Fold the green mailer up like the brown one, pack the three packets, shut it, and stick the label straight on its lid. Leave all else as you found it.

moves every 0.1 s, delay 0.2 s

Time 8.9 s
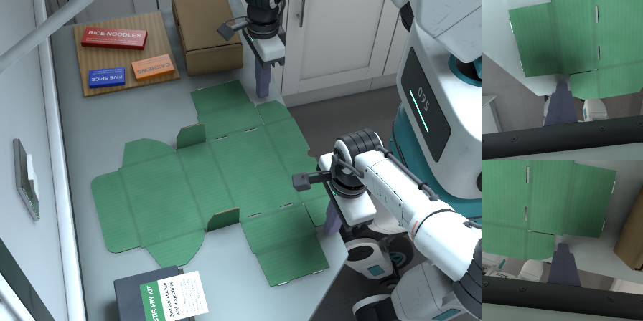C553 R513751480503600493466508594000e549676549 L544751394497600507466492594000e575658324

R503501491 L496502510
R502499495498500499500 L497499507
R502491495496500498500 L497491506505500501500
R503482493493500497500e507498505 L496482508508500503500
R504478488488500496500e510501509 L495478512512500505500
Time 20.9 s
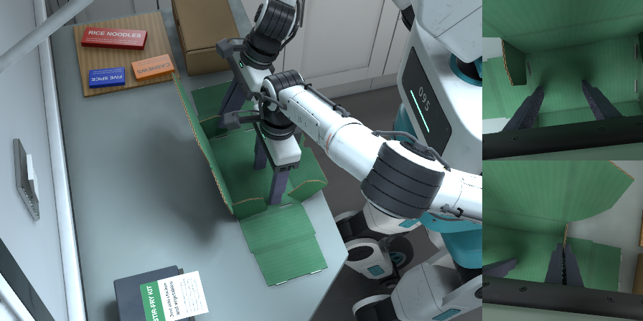C553 R491742451462592486465500594003e541659528 L514751420493600498468500595077e553658359

R502507501499499503500
R503509501498499508500e502506510
R504510501497499510500e500512513
R504510501497499510500e500513512 L501511498501499499460
R502508501498499506500 L501500499504499497460
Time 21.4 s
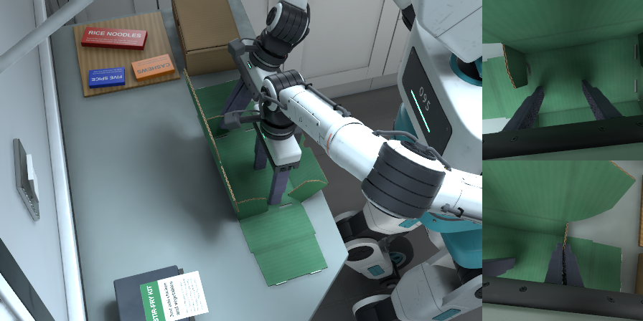C553 R492743452453587483465499594003e542659530 L514751420493600498468500595077e553658360

R501506500 L502486499508499496460
L502467498510500499460
L504455494509500501460e518487472
L511455488505500500463e522483477
L520462482499500499500
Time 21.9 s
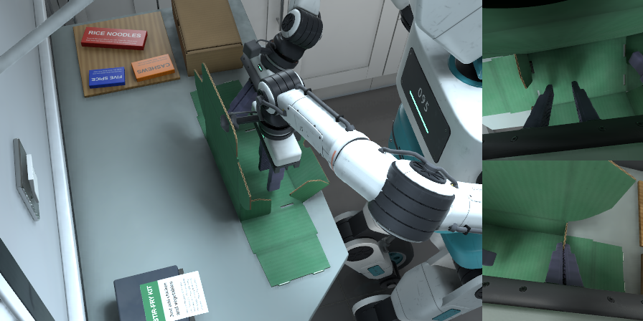C553 R493744452446582480464500593002e543663534 L515742419496600509468491594037e555659352

L533478478493500497500
L540493478490500496500
L528500486492500497500
hold
L501501499
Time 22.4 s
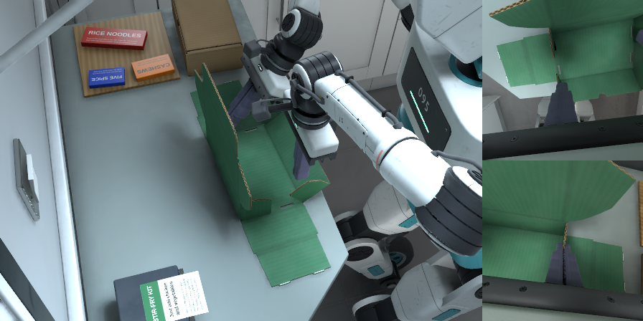C553 R493744452446582480464500593002e543663534 L530728409499600502468498595000e566650343

hold
hold
L500505500500499500500
L500510500
L501512500500499500500e498500502
L500512500e498500502
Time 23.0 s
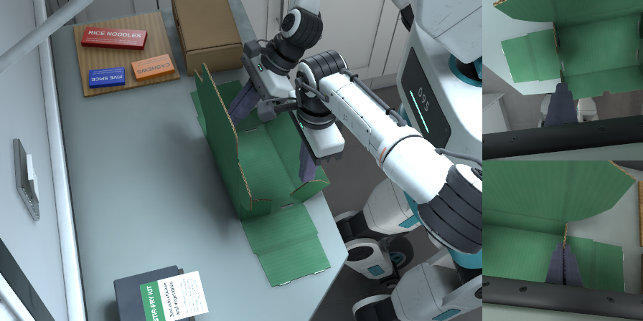C553 R493744452446582480464500593002e543663534 L531729409500600500467500594000e567650343

L493509498500499500500
L486509494
L481511493
L481513492
L482514493
